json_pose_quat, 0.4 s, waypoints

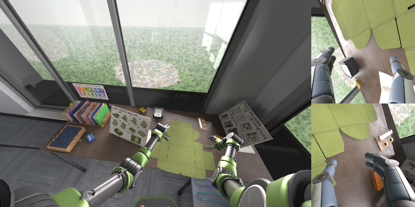R 559 -503 85, 66 10 -74, 69 -48 55, 69, tips 0 -74 146, 12 13 147, -12 13 147. L 642 -90 94, 60 -36 -72, -49 55 -68, 126, tips 0 75 145, 12 -74 147, -12 -74 147. Base. Camera 117 -4 973, 73 -1 -69, -2 -100 0
{"right": {"position": [0.559, -0.503, 0.085], "rotation": [0.140, 0.793, 0.492, 0.331], "gripper": 0.069, "thumb": [0.000, -0.074, 0.146], "index": [0.012, 0.013, 0.147], "middle": [-0.012, 0.013, 0.147]}, "left": {"position": [0.642, -0.090, 0.094], "rotation": [0.219, -0.367, 0.851, -0.304], "gripper": 0.126, "thumb": [0.000, 0.075, 0.145], "index": [0.012, -0.074, 0.147], "middle": [-0.012, -0.074, 0.147]}, "base": [0.000, 0.000, 0.000]}

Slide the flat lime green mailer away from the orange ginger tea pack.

{"right": {"position": [0.560, -0.499, 0.056], "rotation": [0.141, 0.796, 0.488, 0.330], "index": [0.012, 0.012, 0.147], "middle": [-0.012, 0.012, 0.147]}, "left": {"position": [0.639, -0.092, 0.067]}}
